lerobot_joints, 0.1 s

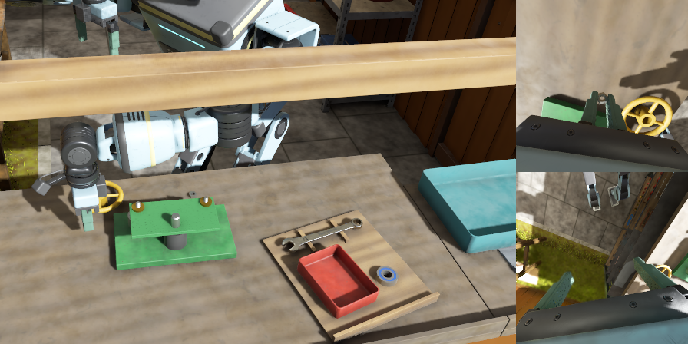R joints 124 28 -59 120 -65 115 -81, 347 -112 1124, 0 0 -100, 0 100 0, 110. L joints 119 23 -96 60 -85 86 5, 647 193 921, 0 0 -100, -53 -85 0, 16. Torso joints 404. Base. Camera 1189 995 1848, -64 -44 -63, -62 78 10
{"right_j1.pos": 124.1, "right_j2.pos": 28.0, "right_j3.pos": -59.3, "right_j4.pos": 120.1, "right_j5.pos": -65.3, "right_j6.pos": 115.1, "right_j7.pos": -80.6, "right_grip.pos": 100, "left_j1.pos": 119.1, "left_j2.pos": 22.7, "left_j3.pos": -96.2, "left_j4.pos": 59.7, "left_j5.pos": -85.4, "left_j6.pos": 86.1, "left_j7.pos": 5.0, "left_grip.pos": 15, "t1.pos": 404.4, "forward.pos": 0.0, "left.pos": 0.0, "turn_left.pos": 0.0}

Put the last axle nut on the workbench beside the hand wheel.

{"right_j1.pos": 124.1, "right_j2.pos": 28.0, "right_j3.pos": -59.3, "right_j4.pos": 120.1, "right_j5.pos": -65.3, "right_j6.pos": 115.1, "right_j7.pos": -80.5, "right_grip.pos": 100, "left_j1.pos": 116.6, "left_j2.pos": 21.2, "left_j3.pos": -96.7, "left_j4.pos": 57.6, "left_j5.pos": -87.0, "left_j6.pos": 83.5, "left_j7.pos": -4.4, "left_grip.pos": 0, "t1.pos": 404.4, "forward.pos": -0.1, "left.pos": 0.0, "turn_left.pos": 0.0}
